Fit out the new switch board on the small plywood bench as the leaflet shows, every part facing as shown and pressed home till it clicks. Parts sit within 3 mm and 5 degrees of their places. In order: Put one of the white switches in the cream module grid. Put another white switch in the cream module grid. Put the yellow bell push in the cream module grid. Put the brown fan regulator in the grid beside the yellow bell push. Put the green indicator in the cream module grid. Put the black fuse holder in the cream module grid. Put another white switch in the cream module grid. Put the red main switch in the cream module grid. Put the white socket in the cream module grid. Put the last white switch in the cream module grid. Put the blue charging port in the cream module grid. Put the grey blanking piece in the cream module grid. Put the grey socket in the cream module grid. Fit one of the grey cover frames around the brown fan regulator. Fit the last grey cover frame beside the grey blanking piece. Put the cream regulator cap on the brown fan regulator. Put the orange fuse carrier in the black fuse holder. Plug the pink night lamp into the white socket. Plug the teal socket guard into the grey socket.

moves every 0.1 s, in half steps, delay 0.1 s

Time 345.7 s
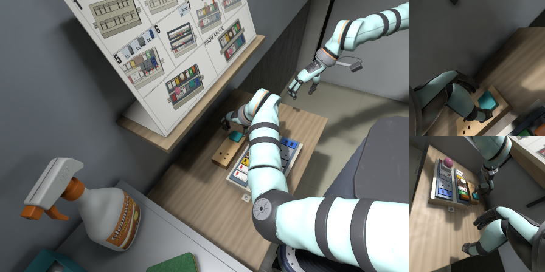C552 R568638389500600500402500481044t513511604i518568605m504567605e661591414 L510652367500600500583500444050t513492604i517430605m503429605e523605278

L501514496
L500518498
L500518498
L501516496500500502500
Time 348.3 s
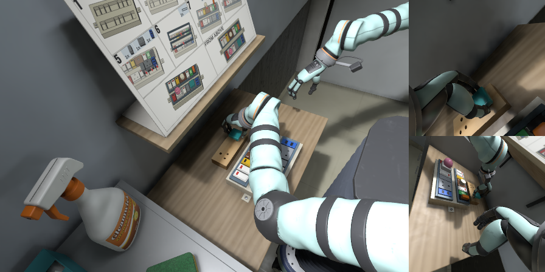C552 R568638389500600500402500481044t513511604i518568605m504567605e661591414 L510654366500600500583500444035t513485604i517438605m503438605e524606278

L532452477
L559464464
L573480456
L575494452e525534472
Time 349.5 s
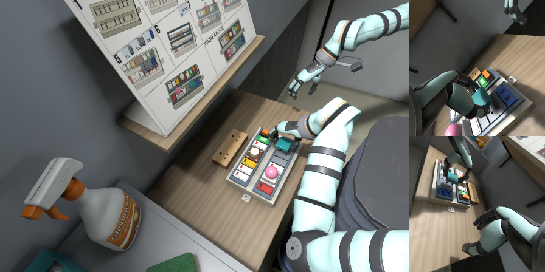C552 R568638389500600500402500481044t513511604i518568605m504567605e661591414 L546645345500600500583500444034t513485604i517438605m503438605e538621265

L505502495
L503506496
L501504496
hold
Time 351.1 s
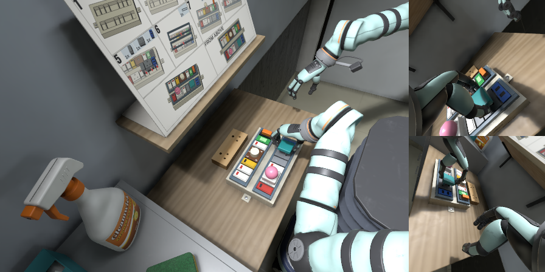C552 R568638389500600500402500481044t513511604i518568605m504567605e661591414 L547648345500600500583500444034t513485604i517438605m503438605e539622264

L500504498
L500504498
L500502498
hold
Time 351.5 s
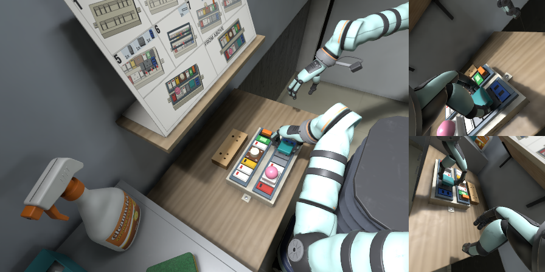C552 R568638389500600500402500481044t513511604i518568605m504567605e661591414 L547650345500600500583500444034t513485604i517438605m503438605e538622264

hold
Lt501474493i500517496m501509498
L500502498t503462485i500526491m501514496
L500508498t504458482i499528490m501515495
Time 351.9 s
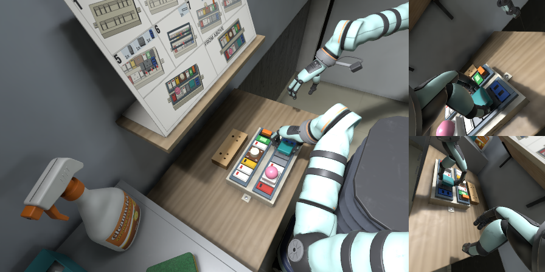C552 R568638389500600500402500481044t513511604i518568605m504567605e661591414 L547650345500600500583500444034t512485604i518438605m503438605e538622264

L500510498t505457481i498529489m500516495
L501512496
L501512496
L502516498
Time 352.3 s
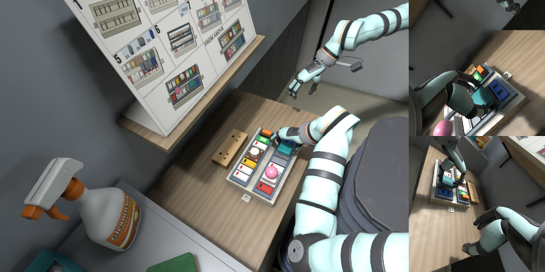C552 R568638389500600500402500481044t513511604i518568605m504567605e661591414 L546651345499600500583501444033t513485605i526440605m503439605e538622263

L502518498
L504520499e488494498
L504522499t505456480i490525490
L502526498
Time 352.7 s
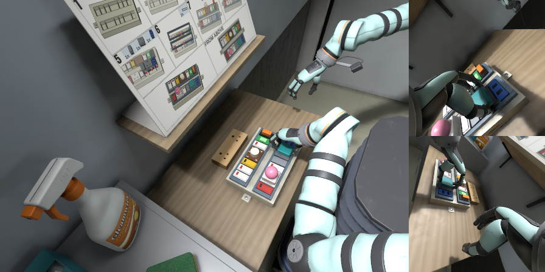C552 R568638389500600500402500481044t513511604i518568605m504567605e661591414 L546652345499600501583501445033t512486605i526441605m503440604e538621263

hold
Li498528489
L499510494
R498496498 L499504494
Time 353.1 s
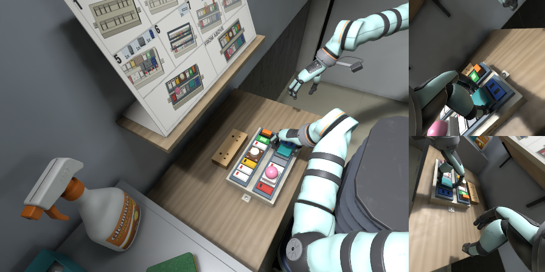C552 R568638389500600500402500481044t513511604i518568605m504567605e661591414 L547654345499600500583501444033t510485604i515439605m502439604e537621264

L499502494
hold
hold
L499502494t504470490i502520494m502510497
L499500496t501493499i501505499m500503499
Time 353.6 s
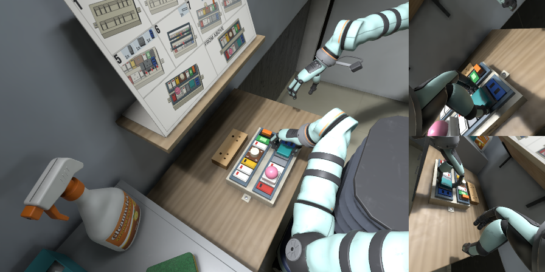C552 R568638389500600500402500481044t513511604i518568605m504567605e661591414 L547654345500600500582500443034t511485604i516439605m502438605e537621263

Lt500501500i499500500m500499500
L501498496t500501500i499499500
Lt500501500i499498500m500498500
L501494496t500502500i499498500m500498500
L500482498t500507499i500493500m500493500
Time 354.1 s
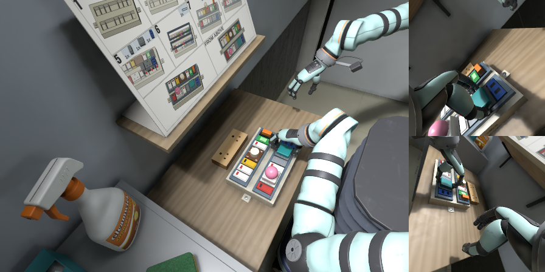C552 R568638389500600500402500481044t513511604i518568605m504567605e661591414 L547654345500600500583500444039t511488604i515436605m502436605e537621263

L502468500t501505500i501493500m501494500
L502452500500502498500t502502500i502496500m501497500e505502509
L497440493t502498500i502501500m501501500e503500507
L479442472500510500500t501498500
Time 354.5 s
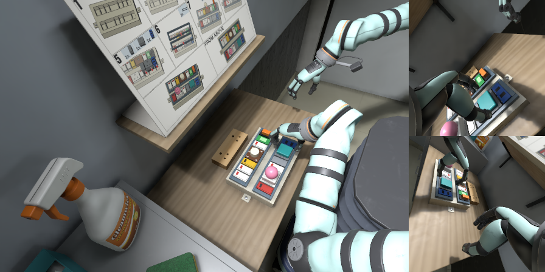C552 R568638389500600500402500481044t513511604i518568605m504567605e661591414 L547646345501600500582500443049t512492604i516430605m503430605e538622264

L458456448500520502500i501502500
L445476431500524500500t500499500
L440492424500526500500e421446397
L439498422500528500500
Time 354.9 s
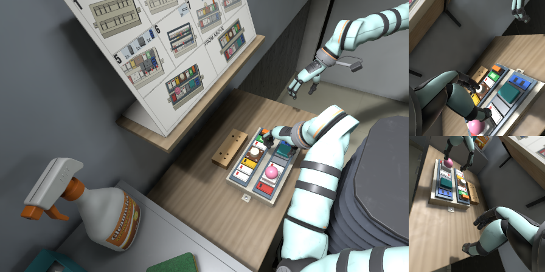C552 R568638389500600500402500481044t513511604i518568605m504567605e661591414 L537638334500600500573500432046t512490604i517432605m503432605e530618253

L439498422500528500500
L439498422500528500500
L438498424500528500500
L438500424500528498500
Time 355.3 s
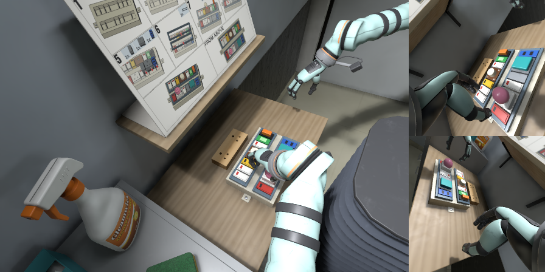C552 R568638389500600500402500481044t513511604i518568605m504567605e661590414 L524638317500600500556500417046t512490604i517432605m503432605e518601228

L439500422500528498500
L439498422500528500500
L442498427500528500500
L445498433500526500500
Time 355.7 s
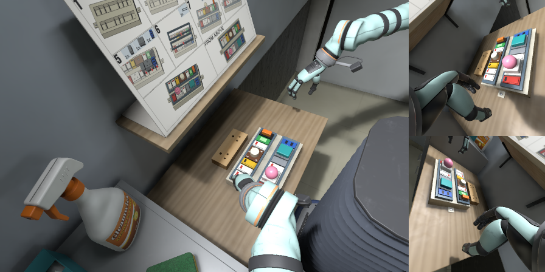C552 R568638389500600500402500481044t513511604i518568605m504567605e661590414 L510639300500600500537500407046t512490604i517432605m503432605e516580208

L452496441500522500500
L462496453500518500500
L472498465500514500500
L482498476500508500500
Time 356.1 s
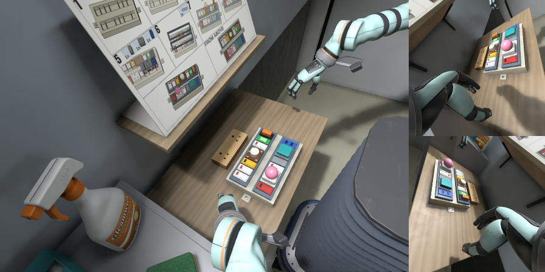C552 R568638389500600500402500481044t513511604i518568605m504567605e661590414 L500638288500600500522500402046t512490604i517432605m503432605e517563201

L490498486500504500500
L497496493
hold
hold
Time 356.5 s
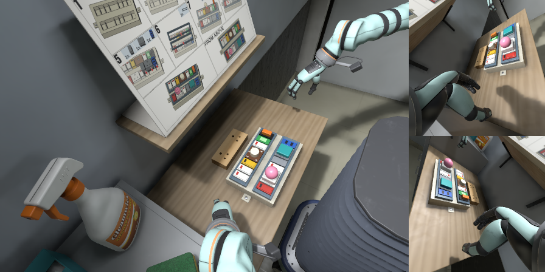C552 R568638389500600500402500481044t513511604i518568605m504567605e661590414 L498638285500600500519500402046t512490604i517432605m503432605e518560200

L502498500
hold
hold
L504498501
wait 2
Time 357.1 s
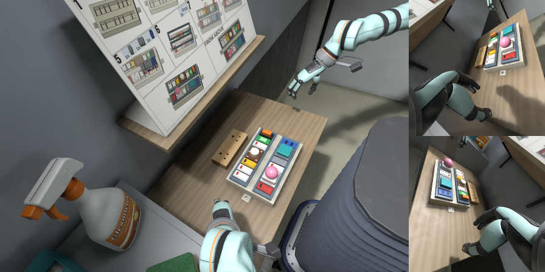C552 R568638389500600500402500481044t513511604i518568605m504567605e661590414 L498638285500600500519500402046t512490604i517432605m503432605e518560200

hold
hold
hold
hold
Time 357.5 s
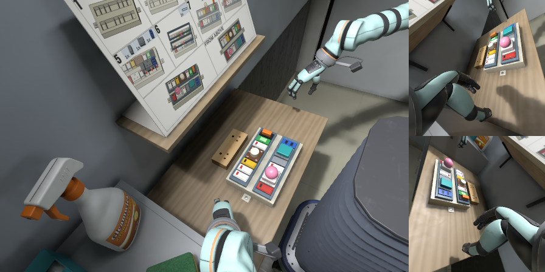C552 R568638389500600500402500481044t513511604i518568605m504567605e661590414 L498638286500600500519500402046t512490604i517432605m503432605e518560200

hold
hold
hold
hold
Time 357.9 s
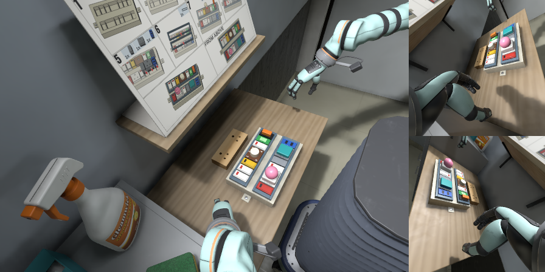C552 R568638389500600500402500481044t513511604i518568605m504567605e661590414 L498638286500600500519500402046t512490604i517432605m503432605e518560200

done
